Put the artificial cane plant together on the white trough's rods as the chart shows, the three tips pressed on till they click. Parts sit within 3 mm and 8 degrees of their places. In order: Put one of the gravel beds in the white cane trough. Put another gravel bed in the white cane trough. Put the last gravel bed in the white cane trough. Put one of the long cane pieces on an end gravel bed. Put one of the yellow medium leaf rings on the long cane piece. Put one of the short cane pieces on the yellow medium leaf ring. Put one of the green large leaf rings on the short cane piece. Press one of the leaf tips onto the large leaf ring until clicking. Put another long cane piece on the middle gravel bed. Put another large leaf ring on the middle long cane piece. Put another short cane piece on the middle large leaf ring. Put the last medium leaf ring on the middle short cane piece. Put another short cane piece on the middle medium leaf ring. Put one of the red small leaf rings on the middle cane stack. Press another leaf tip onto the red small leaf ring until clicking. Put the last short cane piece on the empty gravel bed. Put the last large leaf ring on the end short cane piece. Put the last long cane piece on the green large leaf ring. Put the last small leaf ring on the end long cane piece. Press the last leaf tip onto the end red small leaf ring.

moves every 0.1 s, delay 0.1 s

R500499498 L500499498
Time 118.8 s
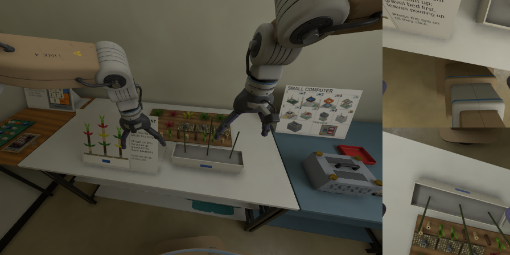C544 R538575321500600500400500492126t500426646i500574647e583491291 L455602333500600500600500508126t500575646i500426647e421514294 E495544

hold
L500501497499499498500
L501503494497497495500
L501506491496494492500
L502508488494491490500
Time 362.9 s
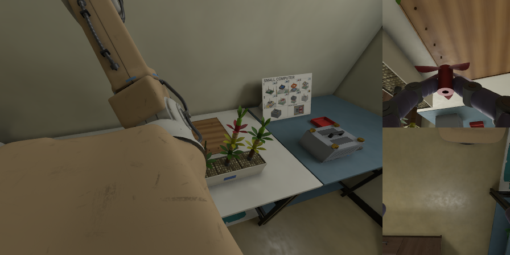C540 R594576204500600500478500598126t500426646i500574647e578501154 L488597380549587492517500599011t500513645i500486646e454493344 E577540

L517483481499529500500
L517483481500528500500
L518483480500528499500
L517483480500528499500
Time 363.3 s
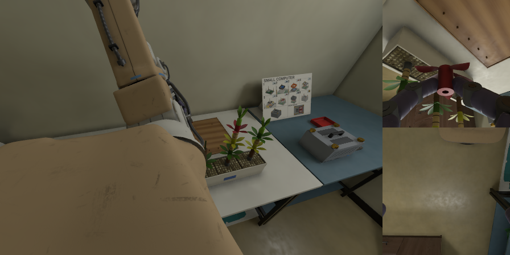C540 R594576204500600500478500598126t500426646i500574647e578501154 L494592374543587475550500586011t500513645i500486646e463488344 E577540

L518482480499529500500
L518482481499528500500
L518483480500528499500
L518483480500529499500e511494495
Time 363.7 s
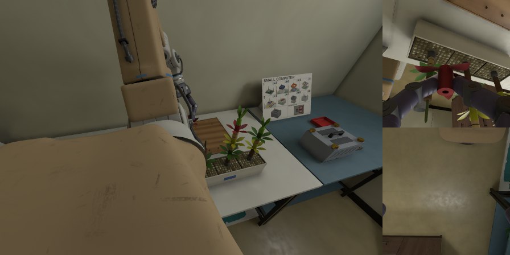C540 R594576204500600500478500598126t500426646i500574647e577501154 L502584364527587459584500555011t500513645i500486646e475484343 E577540

L518482477499528500500e494497495
L518481466499521500500e476500493
L517482455500513500500e468502491
L513488453500506500500e467507494
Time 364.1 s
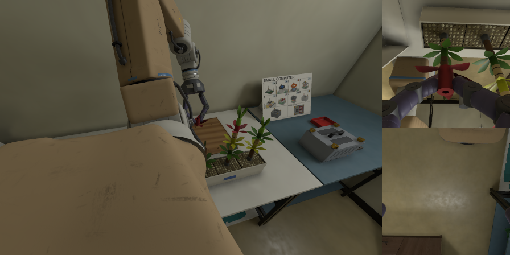C540 R594576204500600500478500598126t500426646i500574647e577501153 L509578351514587452596500527011t500513645i500486646e467483339 E577540

L510495457e471512501
L508501467e478515507
L505504478e486514509
L502503488e493509507
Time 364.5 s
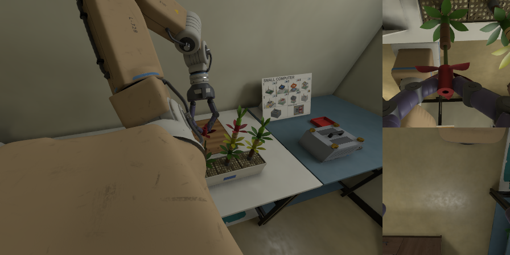C540 R594576204500600500478500598126t500426646i500574647e578501154 L512577338512587452597500525011t500513645i500486646e458488341 E577540

Le498504504
L500498498
hold
hold
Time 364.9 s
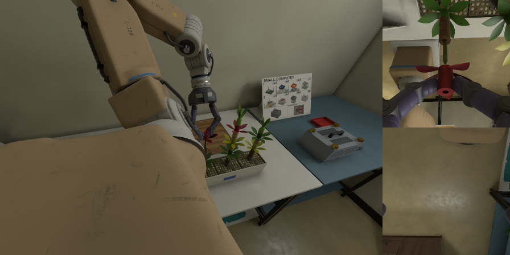C540 R594576204500600500478500598126t500426646i500574647e577501154 L513578336513587451597500525011t500513645i500486646e457489341 E577540

L499499499e499503503
L499500498e498506505
L499502498e498508507
L499504499e498508508
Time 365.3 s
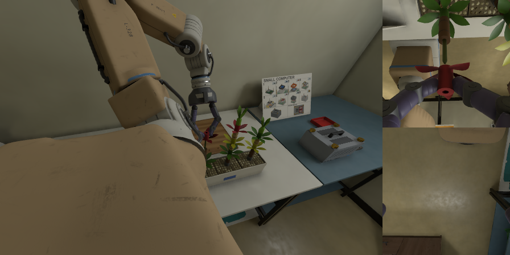C540 R594576204500600500478500598126t500426646i500574647e577501154 L513579336513586451597500525011t500513645i500486646e456491343 E577540

L499506499e499509509
L499508499e499510510
L500512498501501500500e499514513
L499515498
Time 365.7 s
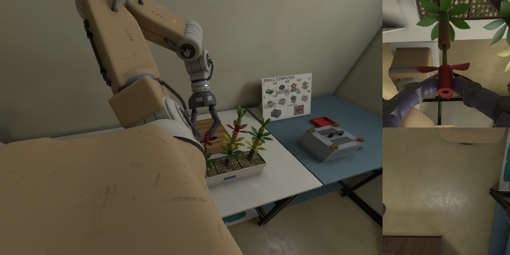C540 R594576204500600500478500598126t500426646i500574647e578501154 L513583336513587451597500525011t500513645i500486646e455495347 E577540

L499518498
L499518499
L500514498
L499509498
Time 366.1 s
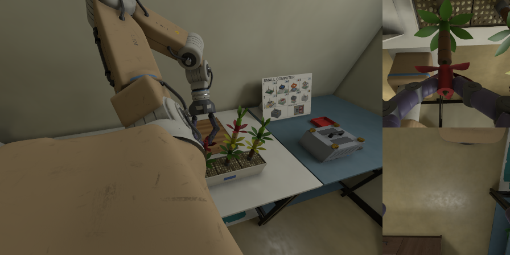C540 R594576204500600500478500598126t500426646i500574647e577501154 L513590336512587452597500525011t500513645i500486646e456499351 E577540

L499504498
hold
hold
Lt500491497i500516493
Lt500497499i500506498
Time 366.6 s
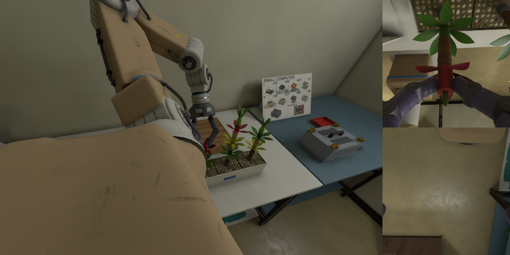C540 R594576204500600500478500598126t500426646i500574647e578501154 L513591336512587452597500525011t500513645i500486646e457500351 E577540

Lt500501500i500499500
Lt500503500i500497500
hold
hold
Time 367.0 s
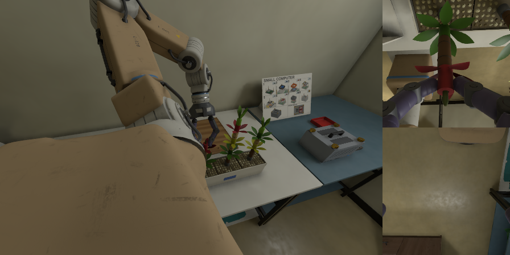C540 R594576204500600500478500598126t500426646i500574647e577501154 L513591336512587452597500525015t500515645i500483646e457500352 E577540

L499498500t500505500i500496500
L498493506t500507501
L495486514t500508501i500496501
L492482524t500504501
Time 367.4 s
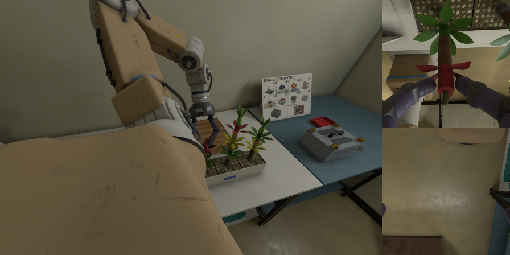C540 R594576204500600500478500598126t500426646i500574647e577501154 L513590338512587452597500525024t500521645i500480646e457498350 E577540

L489483532t500501500
L483497536
L476513535
L469525530
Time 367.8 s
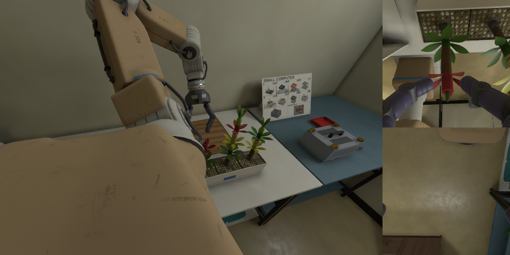C540 R594576204500600500478500598126t500426646i500574647e577501154 L507587352513587452597500525028t500523646i500478647e460496351 E577540

L465531523
L463535520
L463535519
L463535519
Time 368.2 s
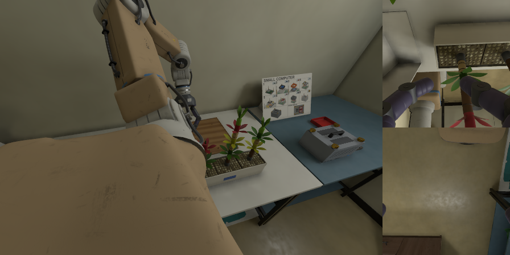C540 R594576204500600500478500598126t500426646i500574647e578501154 L492602364513586451597500525028t500523646i500478647e461502355 E577540

L464534519
L464534520
L465534518
L469536514
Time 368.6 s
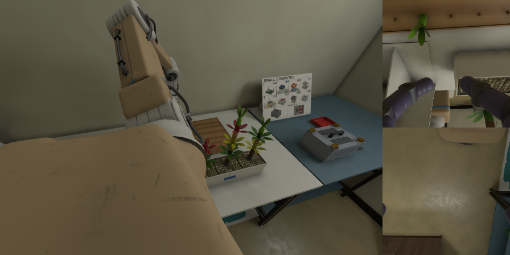C540 R594576204500600500478500598126t500426646i500574647e578501153 L477617372513586451597500525028t500523646i500478647e463513362 E577540

L477535508
L487531500
L495524496
L499512495
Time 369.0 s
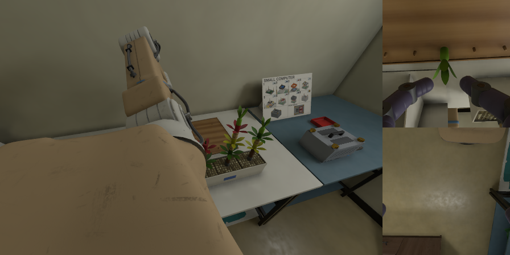C541 R594576204500600500478500598126t500426646i500574647e578501153 L471629374512586451597500525028t500523646i500478647e463523365 E577540

hold
hold
hold
L501504496
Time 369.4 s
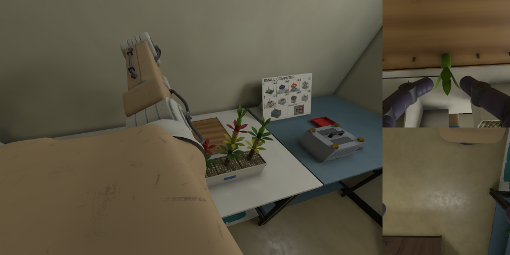C540 R594576204500600500478500598126t500426646i500574647e578501153 L471631373512587452597500525028t500523646i500478647e463524365 E577540

L502511492
L502517488
L503520486
L503522484
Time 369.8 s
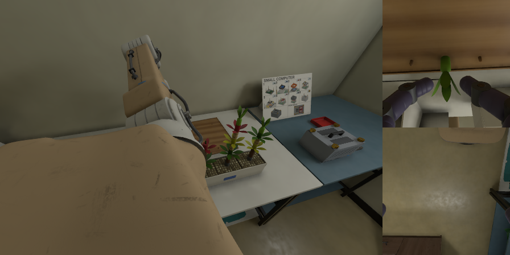C540 R594576204500600500478500598126t500426646i500574647e578501153 L472637370512587452597500525028t500523646i500478647e463527366 E577540

L503520486i500501500
L502516488t500495499i500508498
L501512491t500497500i500502500
L501508494t500494498i500510497
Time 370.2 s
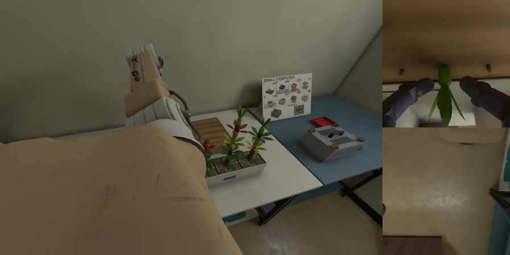C540 R594576204500600500478500598126t500426646i500574647e578501153 L473645365512587452597500525020t500520645i500483646e464532367 E577540

L500504497t500500501i500498501
Lt500501501
hold
hold
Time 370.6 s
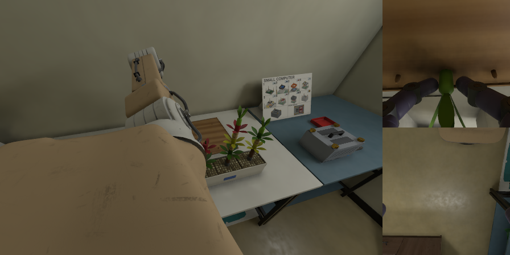C540 R594576204500600500478500598126t500426646i500574647e578501153 L473647364512587452597500525021t500519646i500482646e464533367 E577540

Lt500495500i500505500
hold
Lt500495500i500505500
Lt500495500i500505500
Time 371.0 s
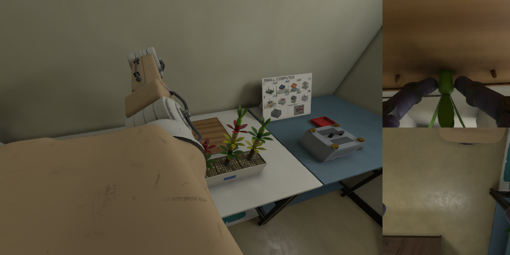C540 R594576204500600500478500598126t500426646i500574647e578501153 L473647364512587452597500525014t500515646i500485647e464533367 E577540

Lt500496498i500507497
Lt500489495i500518492
Lt500482491i500528485
Lt500480490i500529484
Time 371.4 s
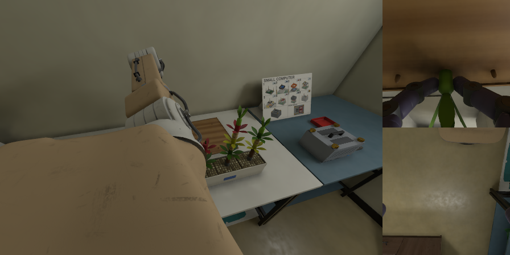C540 R594576204500600500478500598126t500426646i500574647e578501153 L473647364512587452597500525010t500514646i500487646e464533367 E577540

L500497499t500480490i500530484
L499495499t500480490
L499491499t500479490i500531483
L499487499t500479489
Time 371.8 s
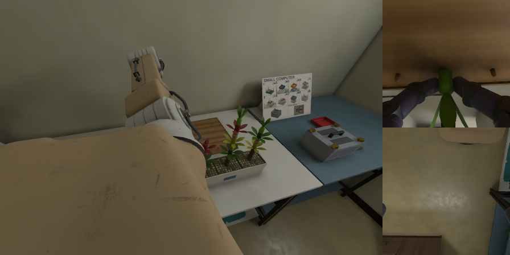C540 R594576204500600500478500598126t500426646i500574647e578501153 L473646364512587452597500525009t500513645i500488646e463532367 E577540

L499482499i500531482
L500480499i500532482
L499480499t500479489
L499483499
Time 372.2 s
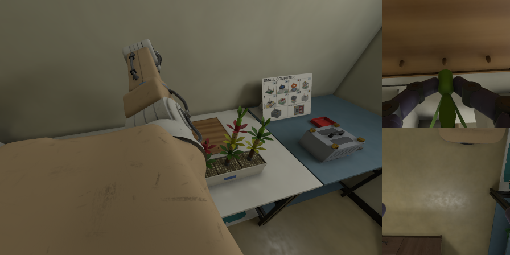C540 R594576204500600500478500598126t500426646i500574647e578501153 L473638364512587452597500525008t500513645i500488646e462525365 E577540

L499488498
hold
hold
hold
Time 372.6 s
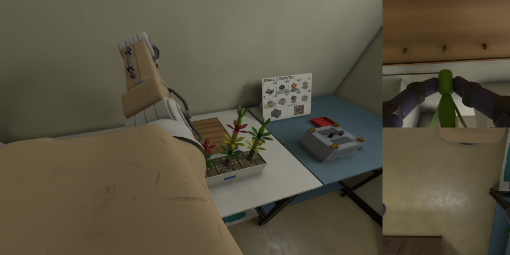C540 R594576204500600500478500598126t500426646i500574647e578501154 L473636364512587452597500525008t500513645i500488646e461523365 E577540

L500487500
L502474501e494484493
L507462503
L513455507
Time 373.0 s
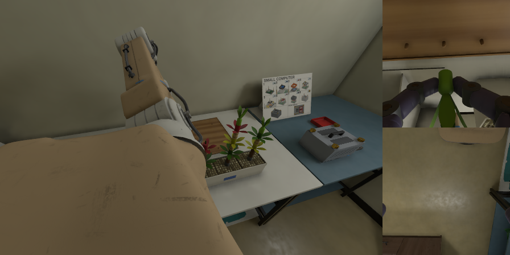C540 R594576204500600500478500598126t500426646i500574647e578501153 L474629365512587452597500525008t500513645i500488646e459517362 E577540

L521452513499500500500
L528453516
L533454512
L535456502
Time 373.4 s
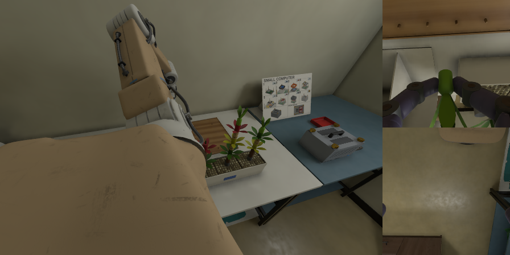C540 R594576204500600500478500598126t500426646i500574647e578501154 L485608371512587452597500525008t500513645i500488646e463507359 E577540

L535457487
L533461474
L531463464
L530466460
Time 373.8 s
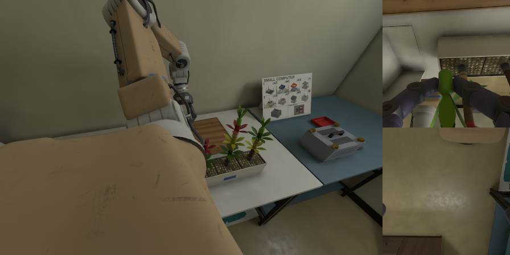C540 R594576204500600500478500598126t500426646i500574647e577501153 L499592362512587452597500524008t500513645i500488646e462498353 E577540

L529467459
L527469460
L521475460
L515482460e483507496
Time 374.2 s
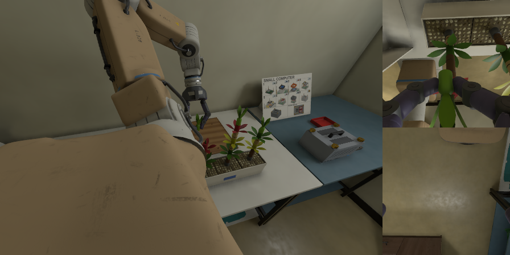C540 R594576204500600500478500598126t500426646i500574647e577501154 L510580346512587452597501524008t500513645i500488646e457494347 E577540

L509493468e484516504
L506501476e490516508
L503503487
hold
